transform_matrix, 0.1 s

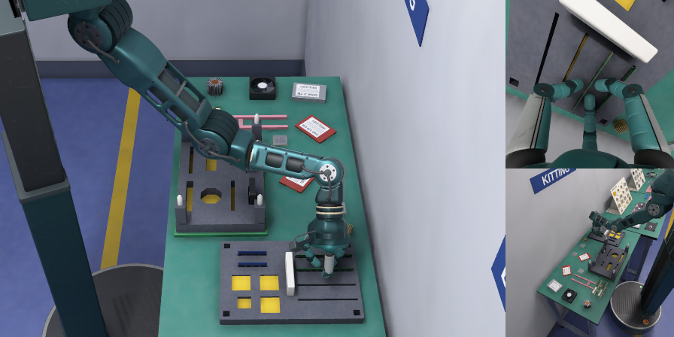R 431 -403 37, -2 -5 -100, 38 93 -5, 21, tips 0 -21 152, 16 9 151, -15 9 151. Base. Camera -128 -1233 1351, 29 64 -71, 92 -40 1
matrix: -0.927 0.375 -0.016 0.431 0.376 0.925 -0.049 -0.403 -0.003 -0.051 -0.999 0.037; gripper: 0.021; thumb: 0.000 -0.021 0.152; index: 0.016 0.009 0.151; middle: -0.015 0.009 0.151
base: 0.000 0.000 0.000

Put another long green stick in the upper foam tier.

gripper: 0.030; thumb: 0.000 -0.020 0.152; index: 0.022 0.013 0.153; middle: -0.021 0.012 0.153
